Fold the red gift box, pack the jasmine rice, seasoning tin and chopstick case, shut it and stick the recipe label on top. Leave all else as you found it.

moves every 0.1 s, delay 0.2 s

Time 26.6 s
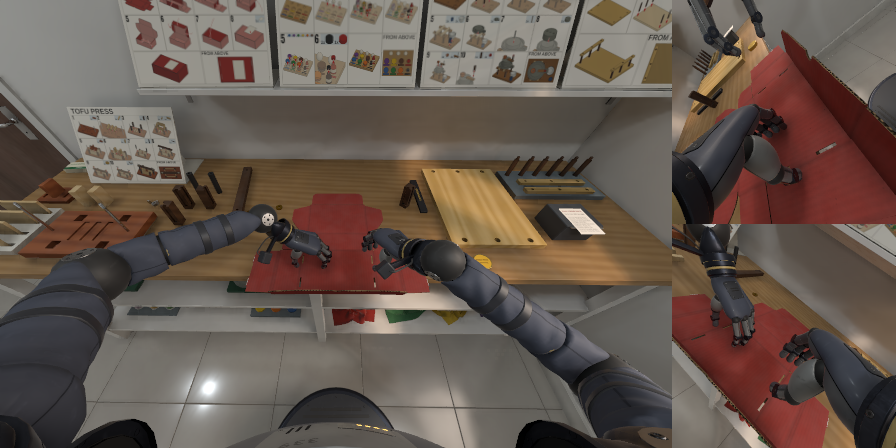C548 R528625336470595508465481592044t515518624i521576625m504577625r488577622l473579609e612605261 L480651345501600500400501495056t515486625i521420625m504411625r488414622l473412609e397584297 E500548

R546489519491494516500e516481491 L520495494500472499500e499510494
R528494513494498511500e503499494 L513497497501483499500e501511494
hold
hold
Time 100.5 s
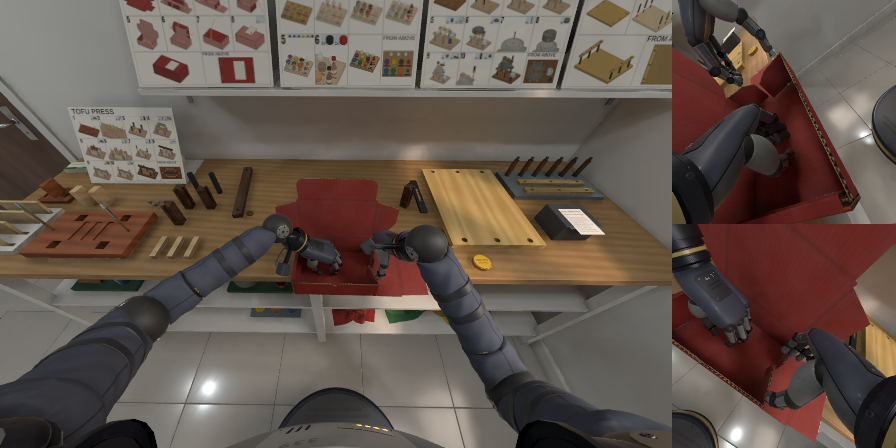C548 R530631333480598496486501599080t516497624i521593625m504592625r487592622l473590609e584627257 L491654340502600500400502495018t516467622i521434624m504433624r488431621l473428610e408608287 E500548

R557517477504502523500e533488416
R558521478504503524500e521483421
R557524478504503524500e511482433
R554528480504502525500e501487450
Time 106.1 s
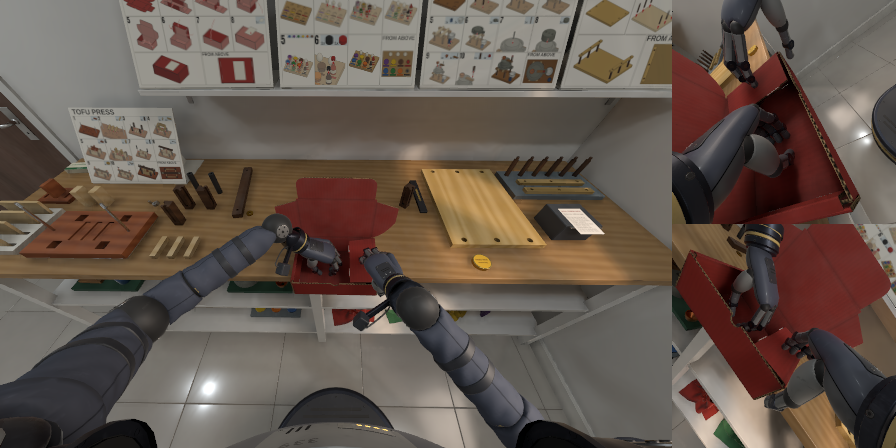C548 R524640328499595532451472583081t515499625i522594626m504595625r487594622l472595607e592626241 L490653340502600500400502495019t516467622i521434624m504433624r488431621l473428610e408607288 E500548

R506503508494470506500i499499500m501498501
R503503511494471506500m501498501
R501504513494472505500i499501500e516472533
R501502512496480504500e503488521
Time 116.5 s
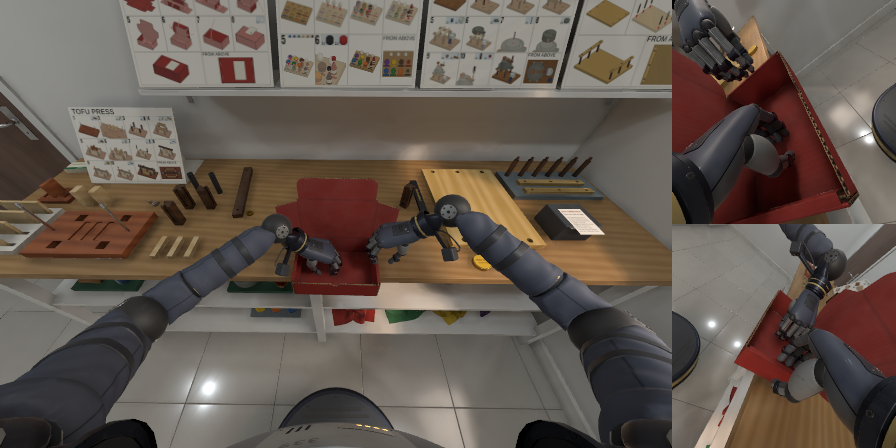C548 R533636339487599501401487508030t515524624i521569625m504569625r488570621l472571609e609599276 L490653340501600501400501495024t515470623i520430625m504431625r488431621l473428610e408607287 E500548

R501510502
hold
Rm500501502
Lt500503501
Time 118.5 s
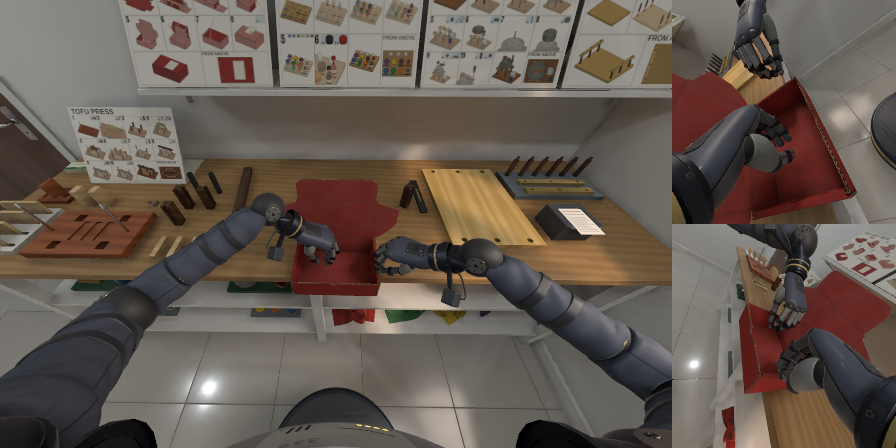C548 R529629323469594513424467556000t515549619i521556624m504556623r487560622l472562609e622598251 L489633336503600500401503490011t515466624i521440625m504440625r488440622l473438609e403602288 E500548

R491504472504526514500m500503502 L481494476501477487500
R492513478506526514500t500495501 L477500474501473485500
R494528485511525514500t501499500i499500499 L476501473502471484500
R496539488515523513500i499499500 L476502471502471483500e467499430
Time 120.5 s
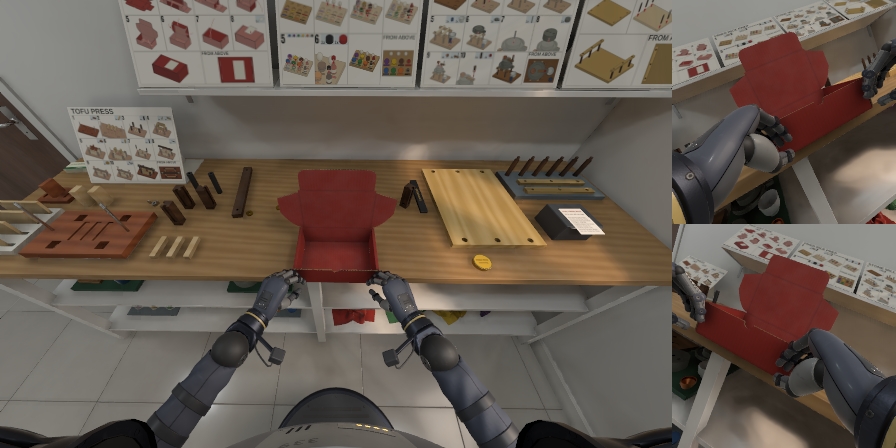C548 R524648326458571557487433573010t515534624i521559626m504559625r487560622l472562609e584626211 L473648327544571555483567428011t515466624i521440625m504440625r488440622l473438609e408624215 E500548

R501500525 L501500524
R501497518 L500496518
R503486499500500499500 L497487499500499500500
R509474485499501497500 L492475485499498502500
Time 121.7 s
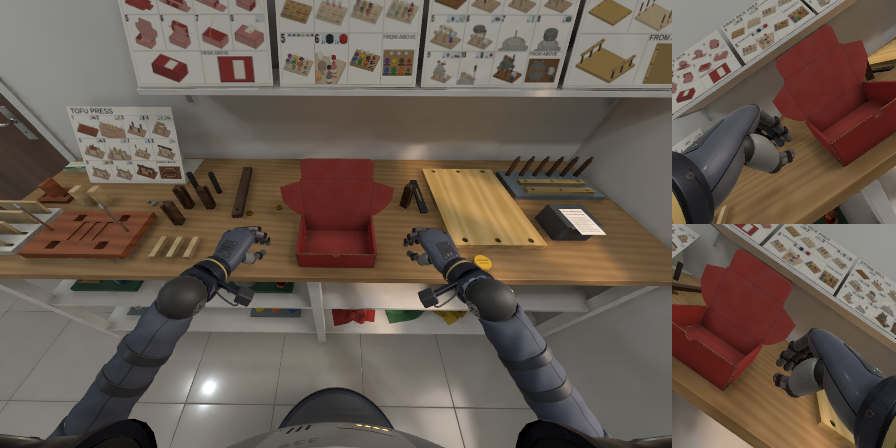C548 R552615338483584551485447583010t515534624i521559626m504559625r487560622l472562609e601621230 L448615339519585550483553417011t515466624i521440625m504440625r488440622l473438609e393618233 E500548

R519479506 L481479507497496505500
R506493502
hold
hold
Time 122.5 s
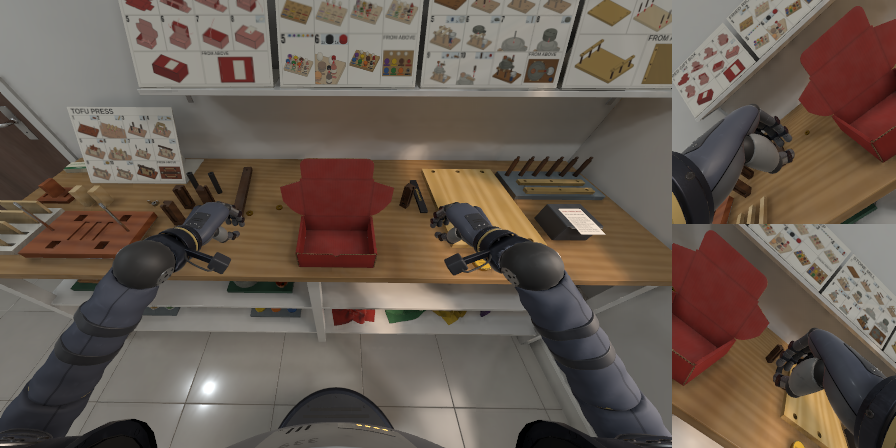C548 R561605340492588547486453587010t515534624i521559626m504559625r487560622l472562609e608615239 L439605342509588547484547413011t515466624i521440625m504440625r488440622l473438609e387613242 E500548

E570482
E602474
E623470
E628468
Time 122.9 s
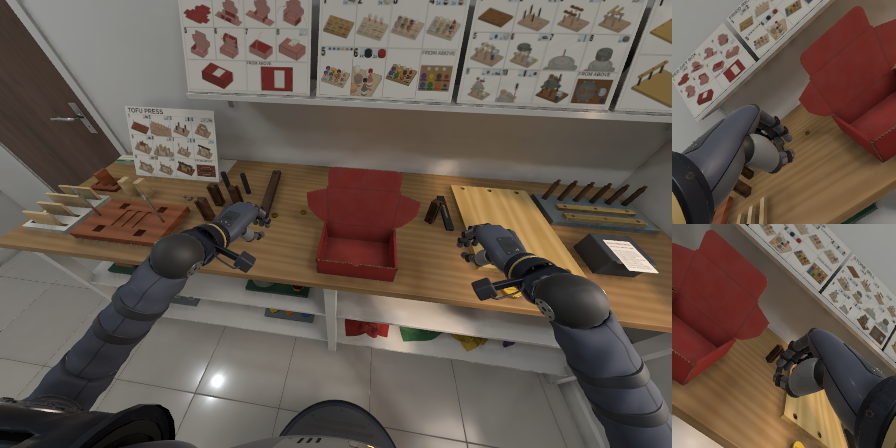C545 R586607322503588547507453588010t515534624i521559626m504559625r487560622l472562609e607616213 L467607352520588543464547420011t515466624i521440625m504440625r488440622l473438609e393614268 E514545

E616471
E589478
E553487
hold
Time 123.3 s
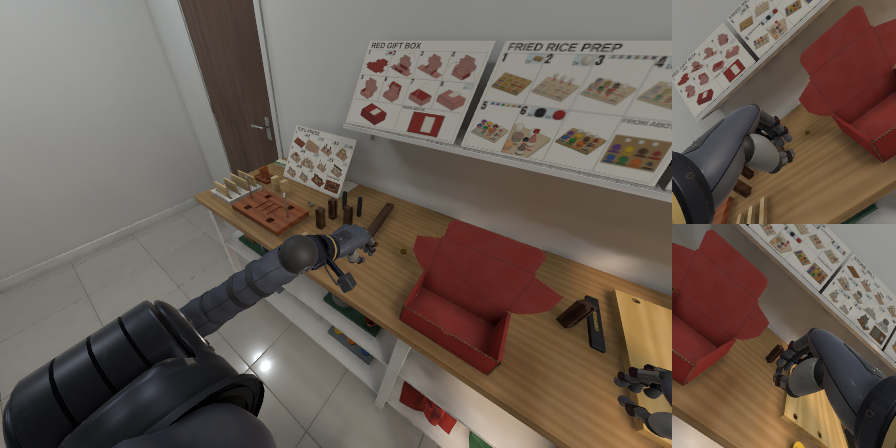C537 R620609266526588540548453574010t515534624i521559626m504559625r487560622l472562609e585619160 L530609351538588528429547448011t515466624i521440625m504440625r488440622l473438609e425617313 E543537

hold
hold
hold
hold
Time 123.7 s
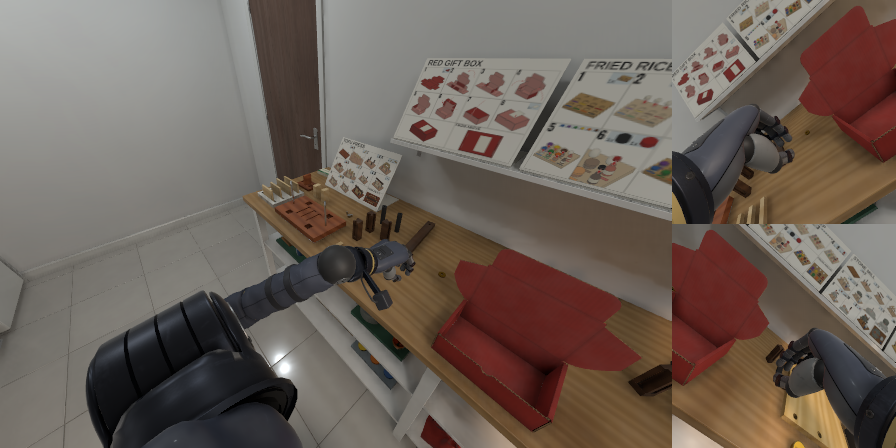C536 R622610255529588537555453569010t515534624i521559626m504559625r487560622l472562609e579620153 L541610347540588525425547454011t515466624i521440625m504440625r488440622l473438609e432617319 E548536

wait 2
B500500496
B500500489
B500500481
B500500475
R500500499 L501500499 B500500468
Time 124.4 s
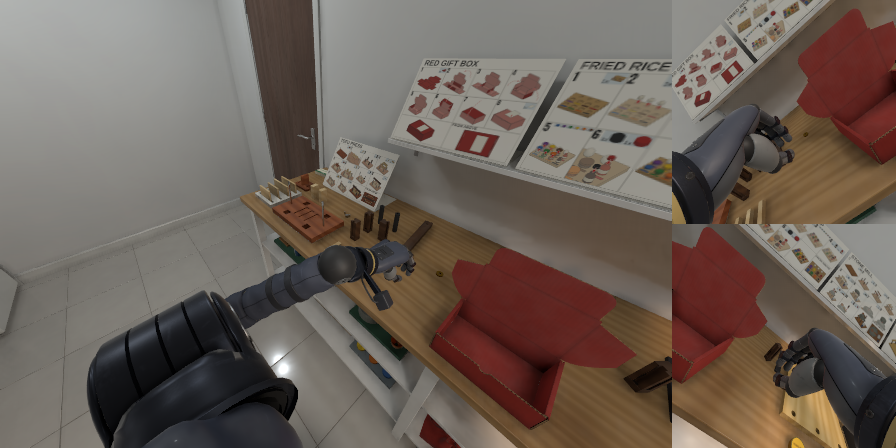C536 R622610255529588537555453569010t515534624i521559626m504559625r487560622l472562609e579620153 L541610347540588525425547454011t515466624i521440625m504440625r488440622l473438609e433617319 E548536

R500500499 B500500461
B500500455
B500500449
R500500499 L501499499 B500500444
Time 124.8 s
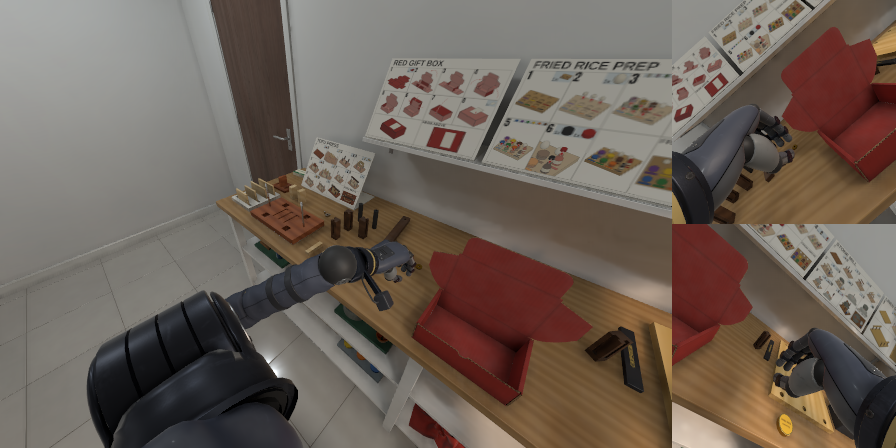C536 R622610255529588537555453569010t515534624i521559626m504559625r487560622l472562609e579619153 L541610347540588525425547454011t515466624i521440625m504440625r488440622l473438609e433617319 E548536

B500500438
R500500499500501500500 B500500434
L500500500 B500500429
B500500426
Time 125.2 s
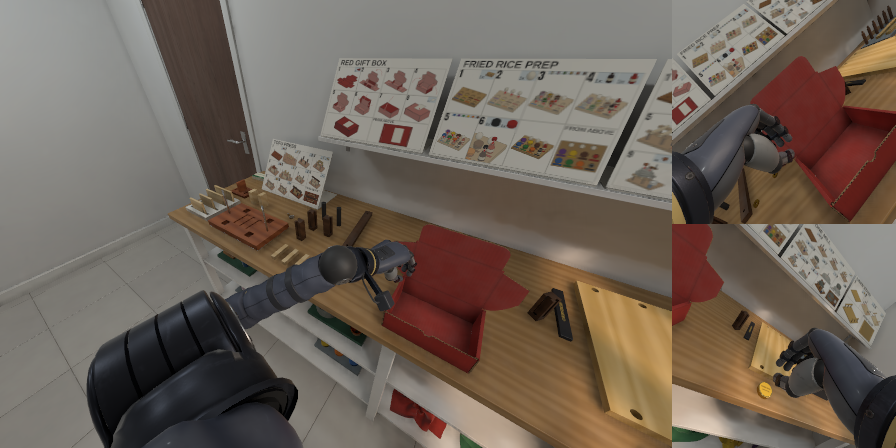C536 R622610255529588537555453569010t515534624i521559626m504559625r487560622l472562609e579620153 L541610347540588525425547454011t515466624i521440625m504440625r488440622l473438609e433617319 E548536

B500500422
B500500420
R501500499 B500500418
B500500416
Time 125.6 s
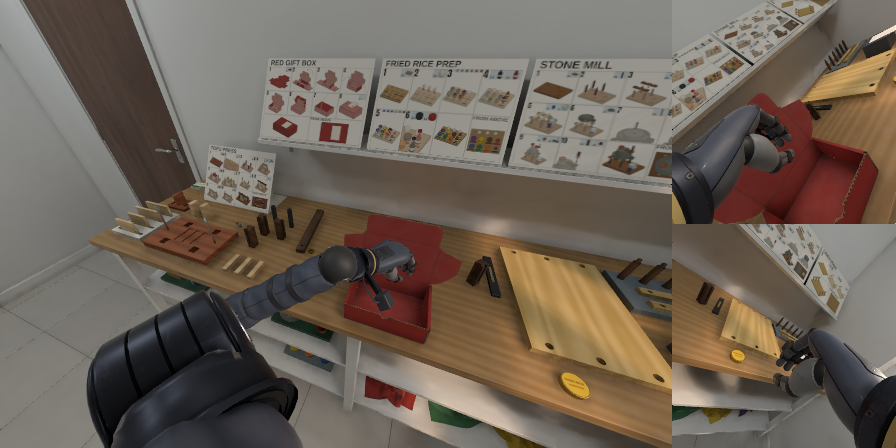C536 R622610255530588537555453569010t515534624i521559626m504559625r487560622l472562609e579620153 L541610347540588525425547454011t515466624i521440625m504440625r488440622l473438609e433617319 E548536

B500500415
B500500415
B500500416
B500500416
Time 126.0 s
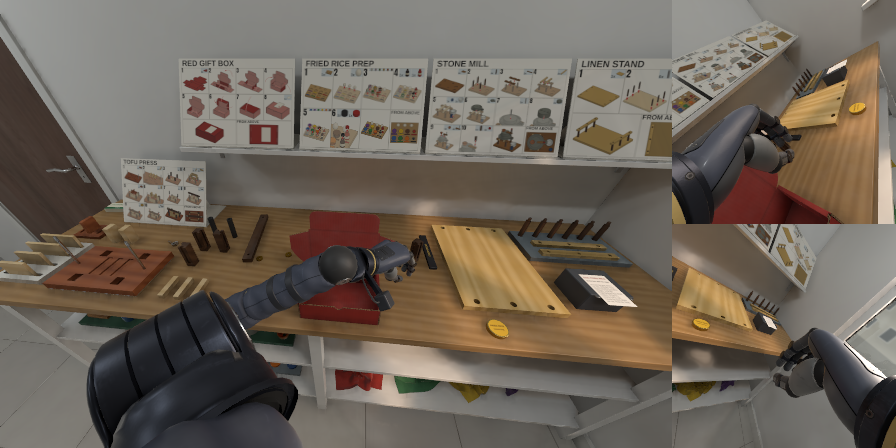C536 R623610255529588537555453569010t515534624i521559626m504559625r487560622l472562609e579620153 L541610347540588525425547454011t515466624i521440625m504440625r488440622l473438609e433617319 E548536

B500500418
B500500420
B500500423
R499499500 B500500427
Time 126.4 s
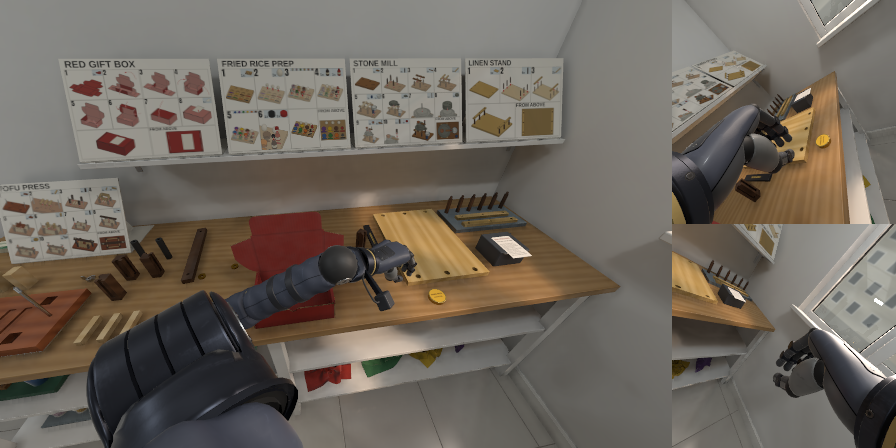C536 R623610255529588537555453569010t515534624i521559626m504559625r487560622l472562609e579620153 L541610347540588525425547454011t515466624i521440625m504440625r488440622l473438609e433617319 E548536

B500500431
B500500435
B500500440
R500500501 B500500445
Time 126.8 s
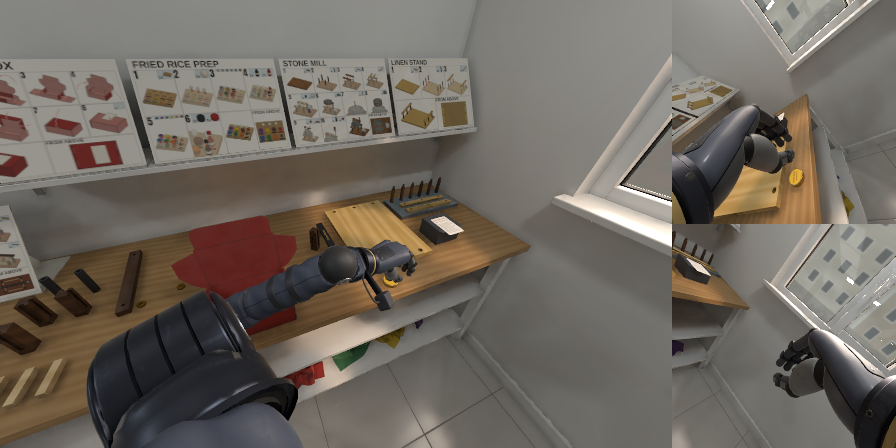C536 R622610255529588537555453569010t515534624i521559626m504559625r487560622l472562609e579620153 L541610347540588525425547454011t515466624i521440625m504440625r488440622l473438609e433617319 E548536

B500500451
B500500457
B500500464
L499500500 B500500470
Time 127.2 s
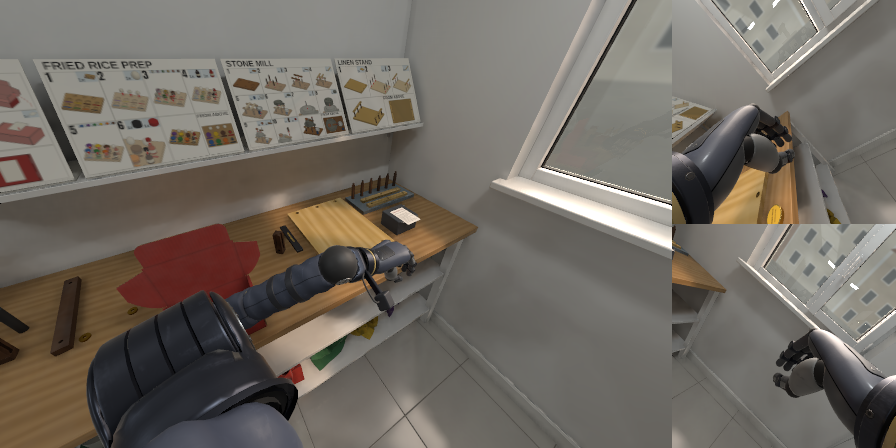C536 R622610255530588537555453569010t515534624i521559626m504559625r487560622l472562609e579620153 L541610347540588525425547454011t515466624i521440625m504440625r488440622l473438609e433617319 E548536

B500500477
R499500501 B500500484
R499500501499499500500 L499500501 B500500491
B499500497
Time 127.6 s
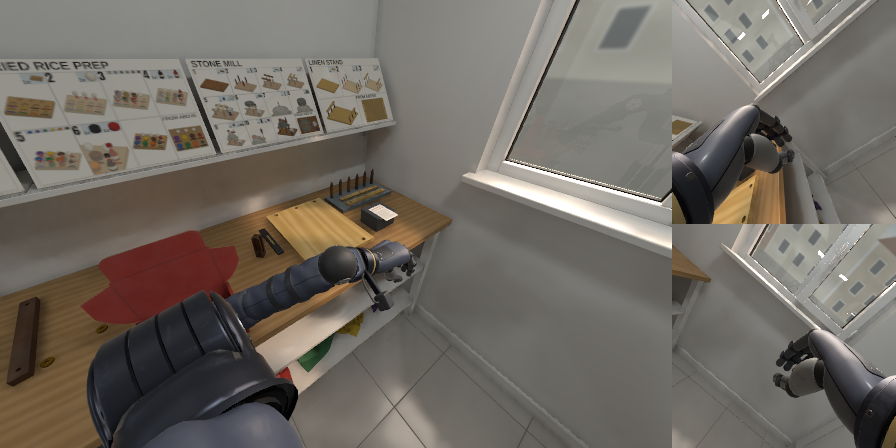C536 R622610255530588537555453569010t515534624i521559626m504559625r487560622l472562609e579620153 L541610347540588525425547454011t515466624i521440625m504440625r488440622l473438609e433617319 E548536

R500500501500500500500 B497500500
B493500500
B489500499
B485500498
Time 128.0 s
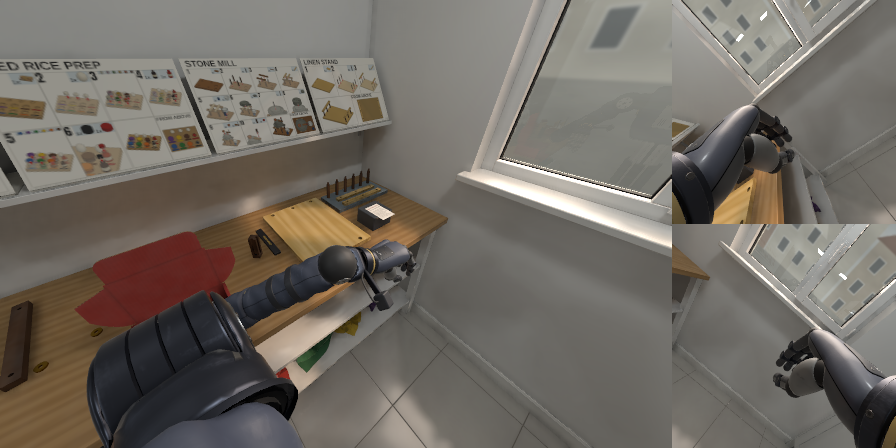C536 R622610255529588537555453569010t515534624i521559626m504559625r487560622l472562609e579620153 L541610347540588525425547454011t515466624i521440625m504440625r488440622l473438609e432617318 E548536

B482500497
B478500496
B474500495
B471500495
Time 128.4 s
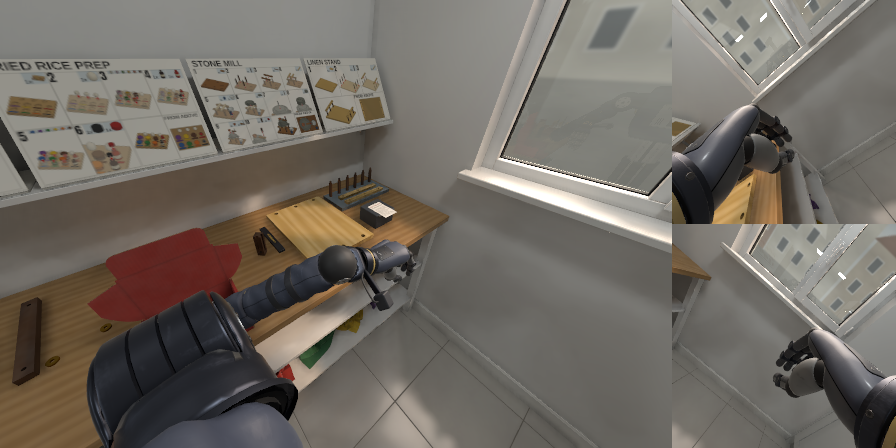C536 R622610256529588537555453569010t515534624i521559626m504559625r487560622l472562609e579620153 L541610347540588525425547454011t515466624i521440625m504440625r488440622l473438609e432617319 E548536

B467500495
B464500494
B460500493
B457500493
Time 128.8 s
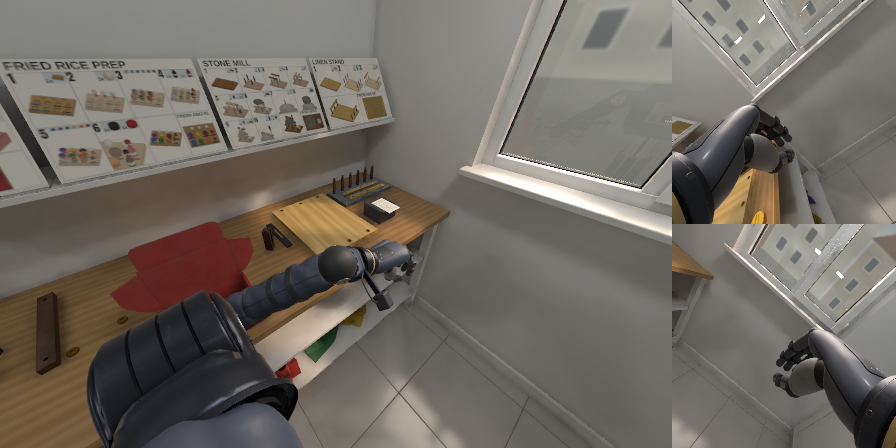C536 R622610256529588537555453569010t515534624i521559626m504559625r487560622l472562609e579620153 L541610347540588525425547454011t515466624i521440625m504440625r488440622l473438609e432617319 E548536

B454500493
B451500492
B448500491
B445500490
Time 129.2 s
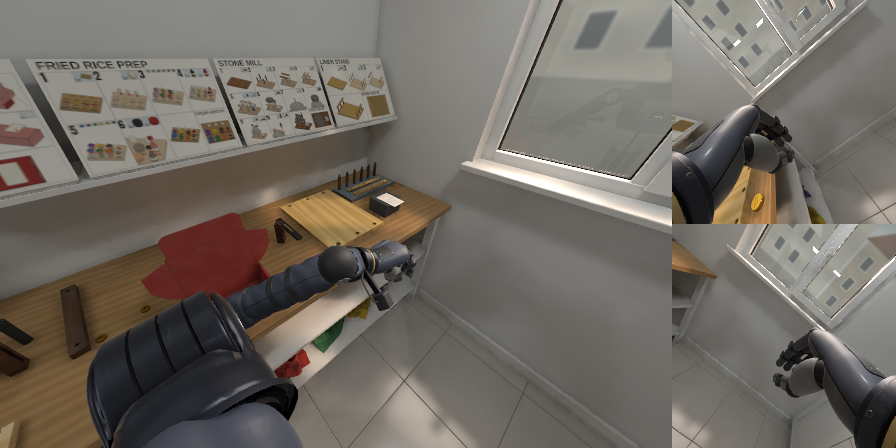C536 R622610256529588537555453569010t515534624i521559626m504559625r487560622l472562609e579620153 L541610347540588525425547454011t515466624i521440625m504440625r488440622l473438609e432617319 E548536

B443501490
B440501490
B438500491
B436500491
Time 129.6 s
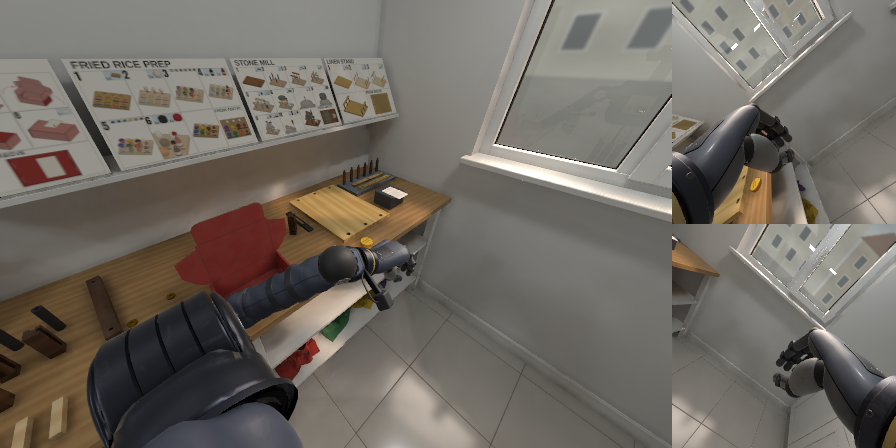C536 R622610256529588537555453569010t515534624i521559626m504559625r487560622l472562609e579620153 L541610347540588525425547454011t515466624i521440625m504440625r488440622l473438609e432617319 E548536

B434501489
B431501488
B430501490
B429501490
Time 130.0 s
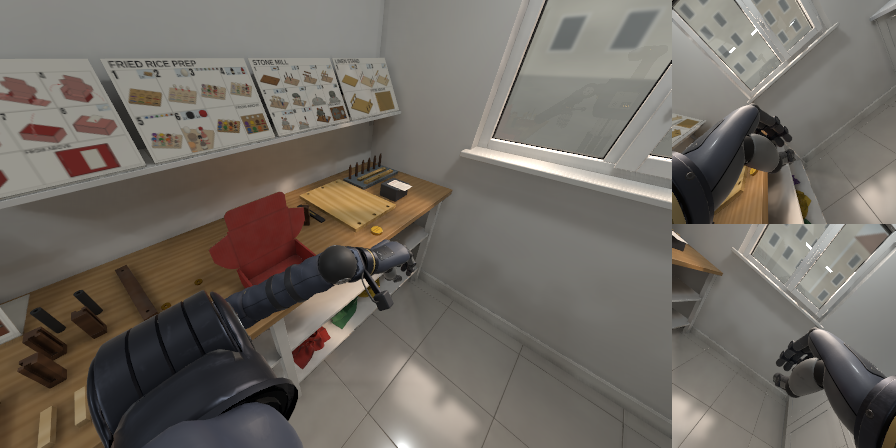C536 R622610255529588537555453569010t515534624i521559626m504559625r487560622l472562609e579620153 L541610347540588525425547454011t515466624i521440625m504440625r488440622l473438609e432617319 E548536

B427501489
R500500500 B426501489
B426501489
B425501489
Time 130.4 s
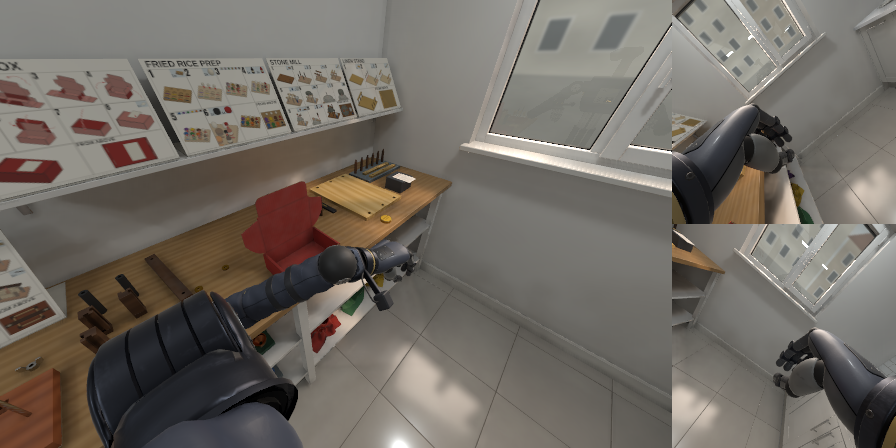C536 R622610255529588537555453569010t515534624i521559626m504559625r487560622l472562609e579620153 L541610347540588525425547454011t515466624i521440625m504440625r488440622l473438609e432617319 E548536

B424501489
B423501489
B423501489
B424501488
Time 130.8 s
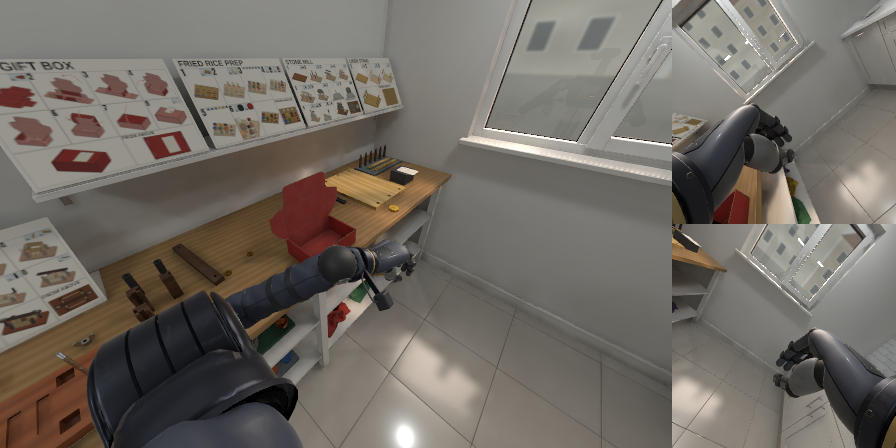C536 R622610255529588537555453569010t515534624i521559626m504559625r487560622l472562609e579620153 L541610347540588525425547454011t515466624i521440625m504440625r488440622l473438609e432617319 E548536

B424501488
B424501489
B425501489
B426501489
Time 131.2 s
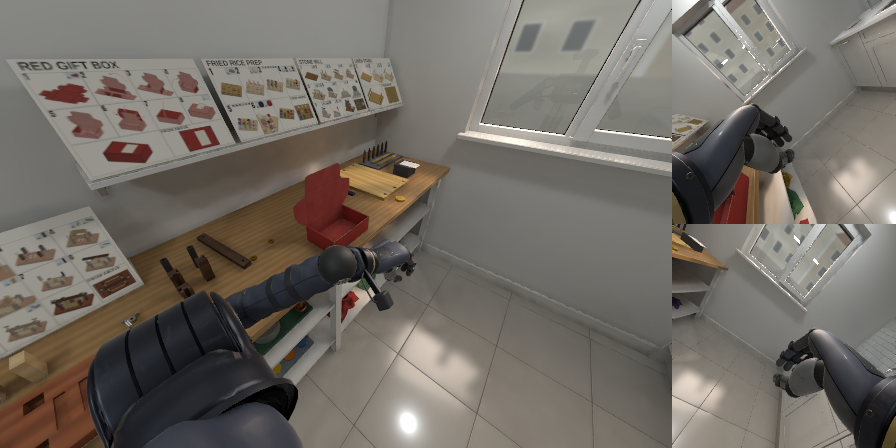C536 R622610255529588537555453569010t515534624i521559626m504559625r487560622l472562609e579620153 L541610347540588525425547454011t515466624i521440625m504440625r488440622l473438609e432617319 E548536

B426501489
B427501489
B429501489
B431500490
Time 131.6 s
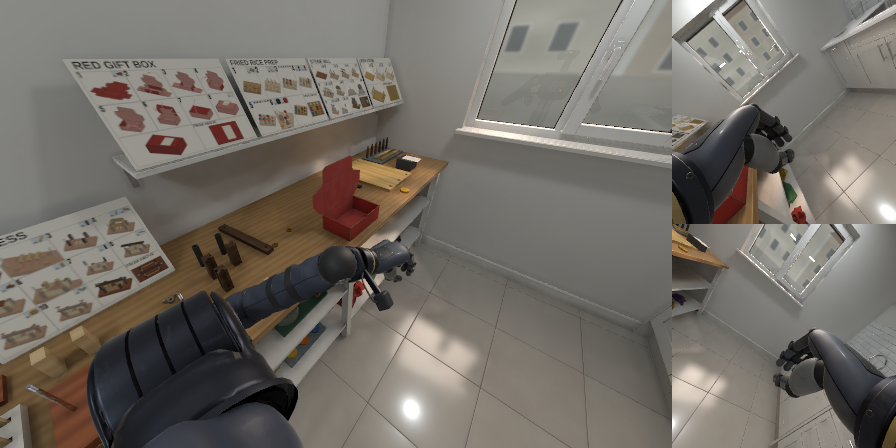C536 R622610255529588537555453569010t515534624i521559626m504559625r487560622l472562609e579620153 L541610347540588525425547454011t515466624i521440625m504440625r488440622l473438609e433617319 E548536

B433500490
B434501489
B436501489
B439500491
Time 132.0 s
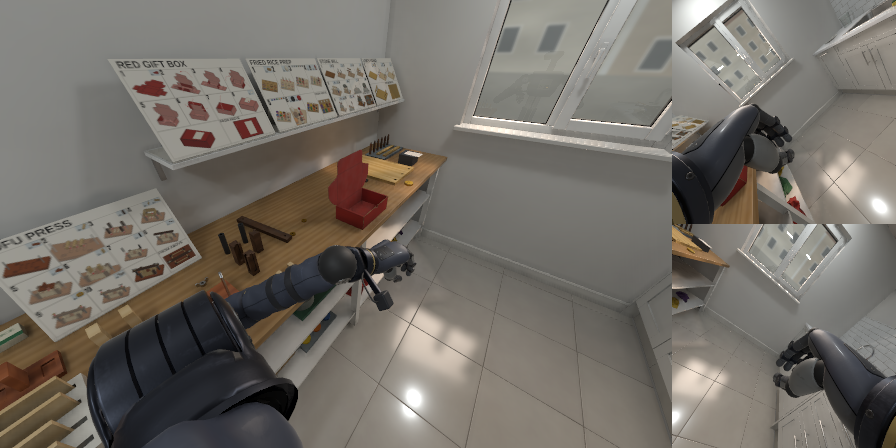C536 R622610255529588537555453569010t515534624i521559626m504559625r487560622l472562609e579620153 L541610347540588525425547454011t515466624i521440625m504440625r488440622l473438609e433617319 E548536

B441500492
B443500490
B446501490
B449500491
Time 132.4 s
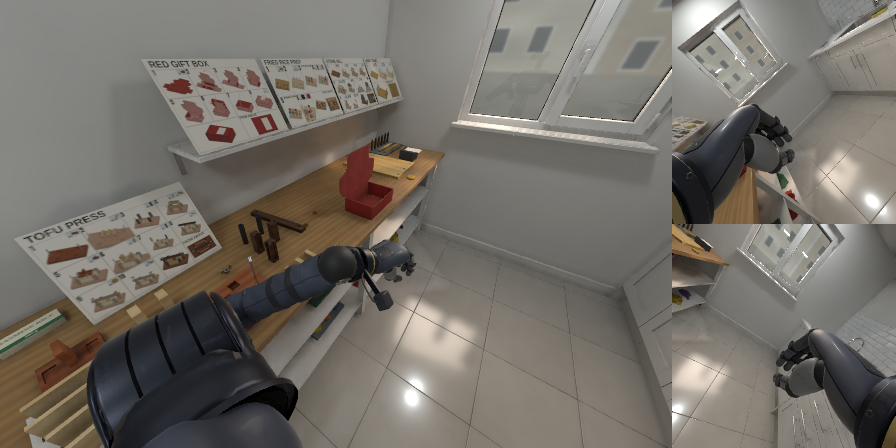C536 R622610255529588537555453569010t515534624i521559626m504559625r487560622l472562609e579620153 L541610347540588525425547454011t515466624i521440625m504440625r488440622l473438609e433617319 E548536

B452500494
B455500494
B458500492
B461500493
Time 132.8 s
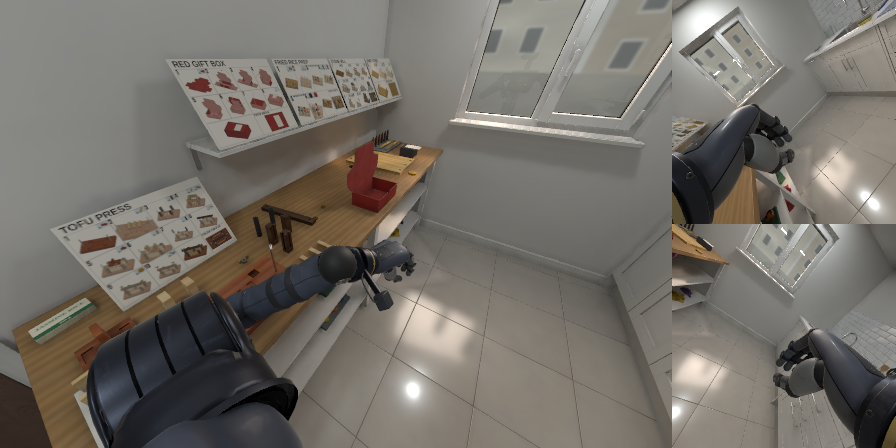C536 R622610256529588537555453569010t515534624i521559626m504559625r487560622l472562609e579620153 L541610347540588525425547454011t515466624i521440625m504440625r488440622l473438609e433617319 E548536

B465500494
B468500495
B472500495
B476500495
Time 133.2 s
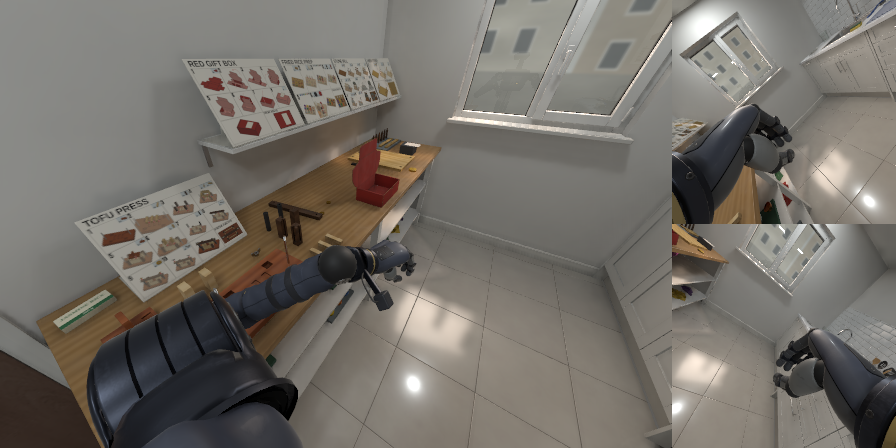C536 R622610256529588537555453569010t515534624i521559626m504559625r487560622l472562609e579620154 L541610347540588525425547454011t515466624i521440625m504440625r488440622l473438609e433617319 E548536

B479500496
B482500497
B486500498
B491500499
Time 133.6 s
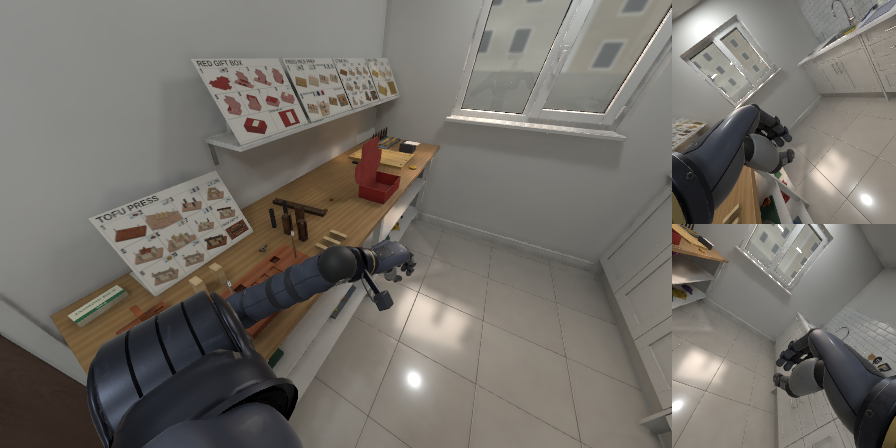C536 R622610256529588537555453569010t515534624i521559626m504559625r487560622l472562609e579620153 L541610347540588525425547454011t515466624i521440625m504440625r488440622l473438609e433617319 E548536

B495500500
hold
B499500508
B500500521
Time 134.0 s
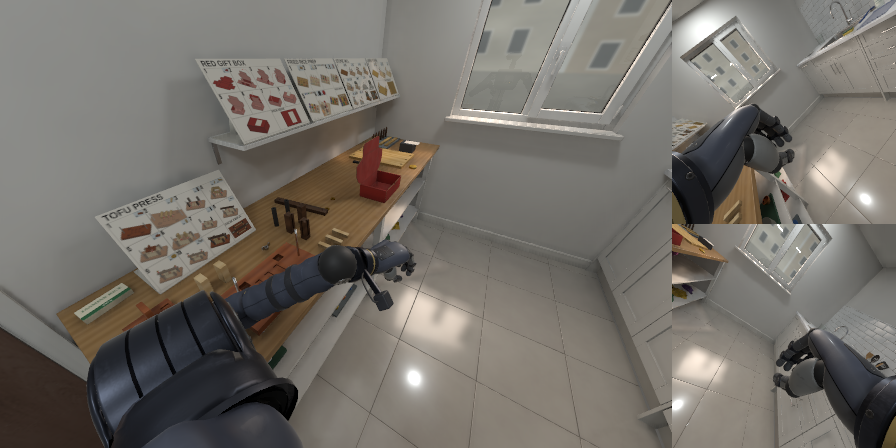C536 R622610255529588537555453569010t515534624i521559626m504559625r487560622l472562609e579620153 L541610347540588525425547454011t515466624i521440625m504440625r488440622l473438609e433617319 E548536

L498500500 B500500536
B500500547
R499500502 B500500557
L499500500 B500500566
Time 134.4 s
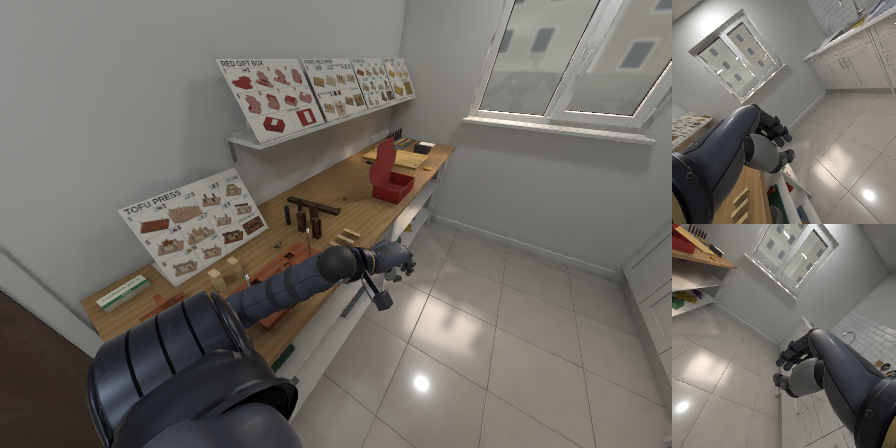C536 R622610256529588537555453569010t515534624i521559626m504559625r487560622l472562609e579620153 L541610347540588525425547454011t515466624i521440625m504440625r488440622l473438609e432617319 E548536

B500500572
B500500575
R499499501 B500500575
B500500574
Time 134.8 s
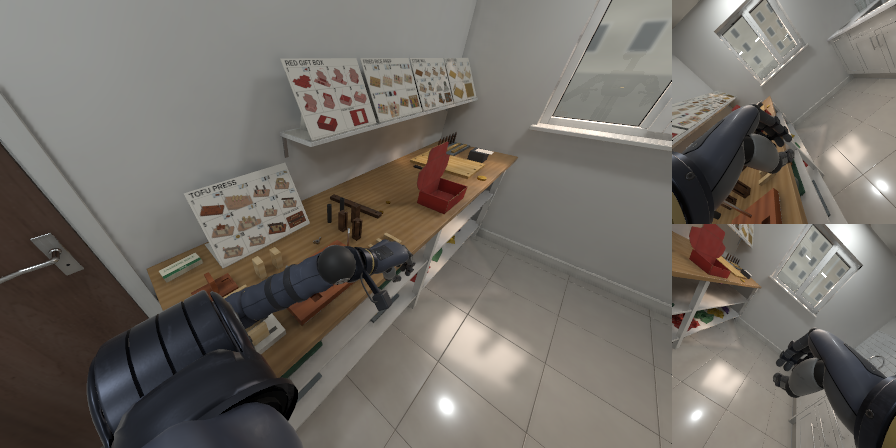C536 R622610256529588537555453569010t515534624i521559626m504559625r487560622l472562609e579620154 L541610347540588525425547454011t515466624i521440625m504440625r488440622l473438609e432617319 E548536

B500500569
R500500499 B500500562
B500500553
B500500542
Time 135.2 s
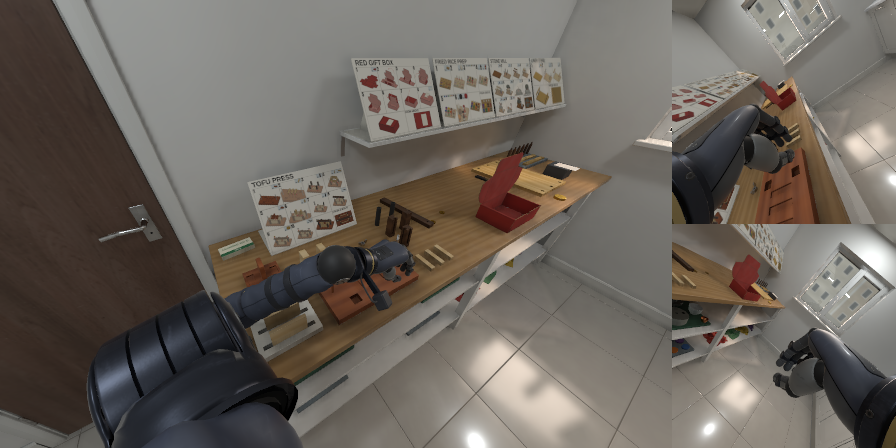C536 R622610256529588537555453569010t515534624i521559626m504559625r487560622l472562609e579620154 L541610347540588525425547454011t515466624i521440625m504440625r488440622l473438609e432617319 E548536

B500500529
R501500499 L501500500 B500500516
R501500498 L502500499500500501500
hold
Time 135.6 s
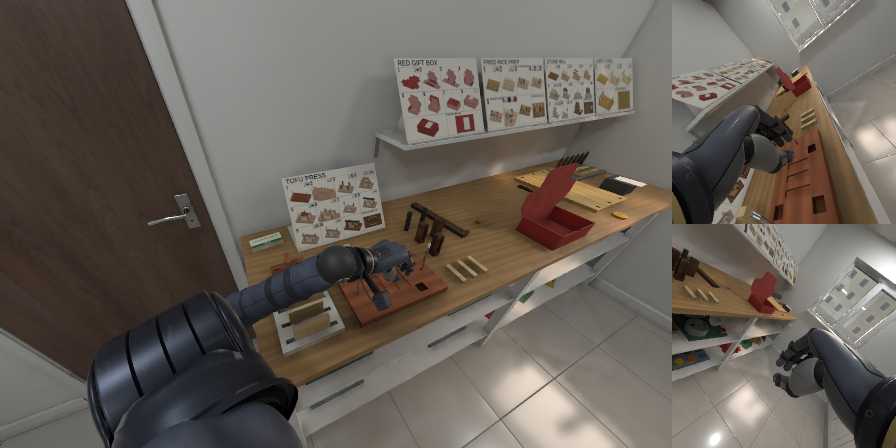C536 R622610256529588537555453569010t515534624i521559626m504559625r487560622l472562609e580620153 L541610347541588525425547454011t515466624i521440625m504440625r488440622l473438609e432617319 E548536

hold
L500499500
hold
hold
